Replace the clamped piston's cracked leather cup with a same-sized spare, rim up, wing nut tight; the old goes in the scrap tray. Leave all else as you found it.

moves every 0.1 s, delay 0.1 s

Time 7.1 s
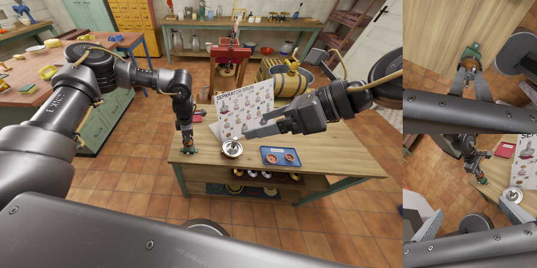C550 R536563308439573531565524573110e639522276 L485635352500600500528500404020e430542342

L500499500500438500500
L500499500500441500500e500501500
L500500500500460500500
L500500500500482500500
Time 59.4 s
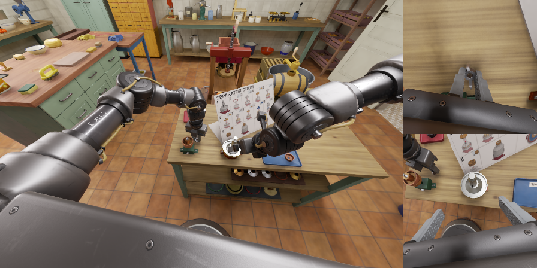C550 R544614326489586549597500523110e602522306 L496661369500600500594500465019e449562342

L500493500e500492501
L500485500
L500477499500499500500
L500471499500497500500
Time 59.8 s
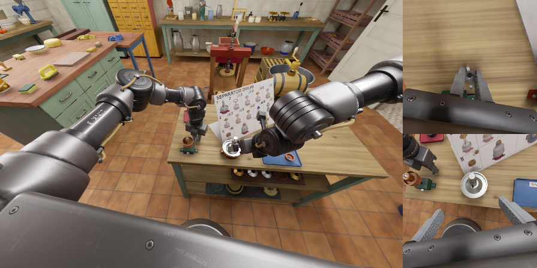C550 R544614326489587549597500523110e602522306 L495659369500600500594500465019e449559342

L499464499500493500500
L499457499500489500500
L499450499499485500500
L498447497499483500500e492459498
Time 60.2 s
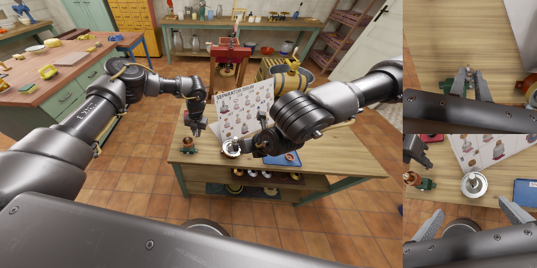C550 R544614326489586549597500523110e602522306 L495646368501600501596500473019e446551343

L494451491499481500500e489458497
L488460482500481501500e482459495
L481475470500481500500e471475496
L475489462500482500500e465488497
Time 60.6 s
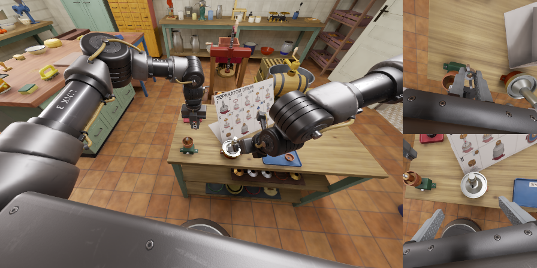C550 R544614326489586549597500523110e602523306 L493628365500600500600500496019e441537342

L476501465499485500500
L483508474499489500500
L491514486
L498516495
